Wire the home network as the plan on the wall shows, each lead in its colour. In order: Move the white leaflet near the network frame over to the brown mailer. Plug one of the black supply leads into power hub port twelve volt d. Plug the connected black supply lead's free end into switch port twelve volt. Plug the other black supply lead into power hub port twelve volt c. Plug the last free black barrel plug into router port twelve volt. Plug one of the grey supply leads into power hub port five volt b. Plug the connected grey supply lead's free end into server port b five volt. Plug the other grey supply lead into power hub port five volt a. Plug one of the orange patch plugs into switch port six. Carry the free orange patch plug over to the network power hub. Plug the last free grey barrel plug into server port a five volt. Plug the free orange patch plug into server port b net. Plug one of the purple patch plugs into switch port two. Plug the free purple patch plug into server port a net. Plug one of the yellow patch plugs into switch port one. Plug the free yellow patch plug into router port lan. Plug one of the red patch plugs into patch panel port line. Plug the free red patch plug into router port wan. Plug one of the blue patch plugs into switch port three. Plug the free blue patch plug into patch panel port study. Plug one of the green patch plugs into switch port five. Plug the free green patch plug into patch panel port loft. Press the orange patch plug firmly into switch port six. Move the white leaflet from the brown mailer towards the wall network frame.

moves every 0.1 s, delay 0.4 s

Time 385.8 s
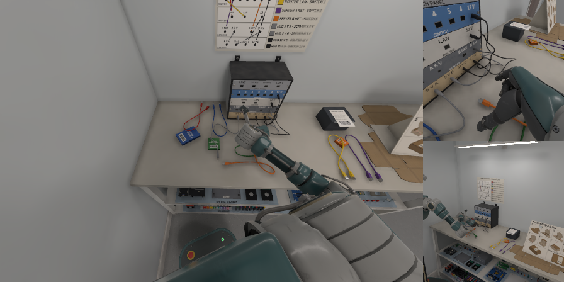C555 R549642362488585552597499523068t515490624i515602625m506544574r490540566l479539559e589612274

R497502492504503499500t500514500i500488500
Rt500512500i500488500
R500500499500500500500t500510500i500490500
Rt500509500i500495500
Rt500499500
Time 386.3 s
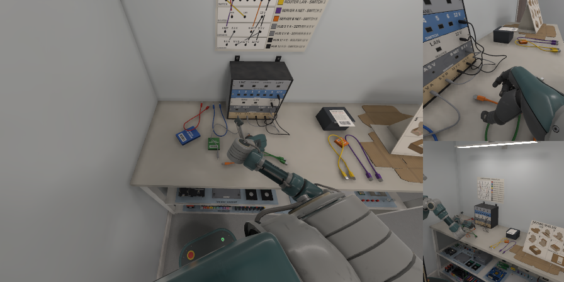C555 R547644355497577564599492514037t515510624i515580625m506544574r490540566l479539559e587616270

R499499499t501506498i501490498m500500499r500500499l500501499
Rt501516496i502480495m500500497r500500497l500501498
Rt499503500i499501500m500500501r500500501l500500501
R500501502t499497502r500500501
R501505507501499500500m500500502
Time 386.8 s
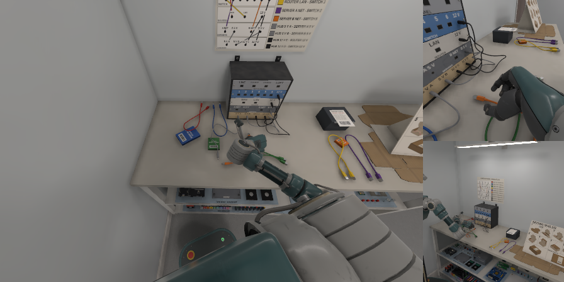C555 R547644355498577564599492513020t515522624i515569625m506544574r490540566l479539559e587616269

R502509513
R503512517502499500500
R502513517502499501500
R501511511
R501509505
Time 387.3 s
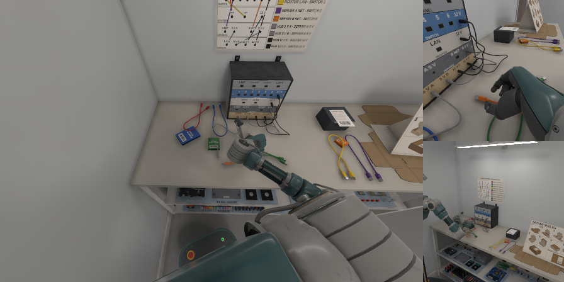C555 R547646357497576565599492514015t515526625i515567625m506544575r490540566l478539560e586616270

R500508501
R500508499
R499507498e501499501
R499505498
hold
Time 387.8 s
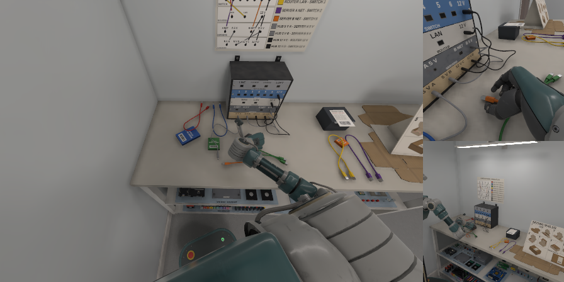C555 R548652364496575566599493515016t515525625i515568625m506544575r490540566l478539560e584617271

Rt498499500
Rt497498500
hold
Rt496498500
R500501500
Rt497502500i500497500
Rt498504499m500500499
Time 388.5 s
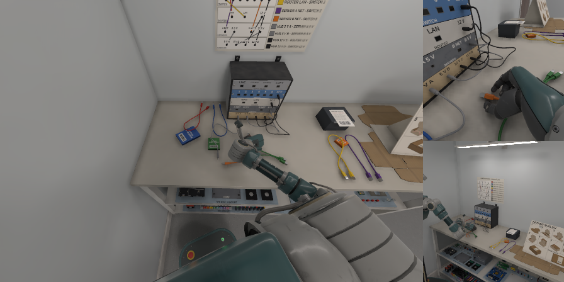C555 R548654364495575566599493515015t517527624i515568625m506544575r490540566l478539560e585617271

Rt500513497i502489497m500500497r500500498l501500498
Rt500522493i503480493m500500497r500500497l501500497
R500501499500500499500t500522492i503480492m500500497r500500497
Rt500512496i502488496m500500497r500500497l501500497
Rt499502500i501496499m500500497r500500497
Rm500500497r500500497l500500498
Rt499503499i501494499m500500497r500500497l500500498
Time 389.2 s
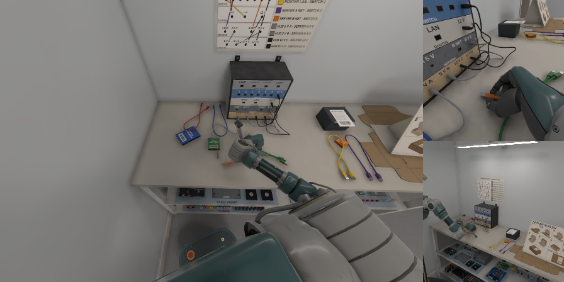C555 R548654364496575566599493515000t517538622i516559623m506544572r490540563l479539557e584617271

R500499499t499504499m500500497l500500498
R500495499m500500497r500501498l500501498
R500490499t499505499i500493498m500500497
R500485500t499506499m500501498r499501498l500501499
R500484500i501493498m500501498l500501499
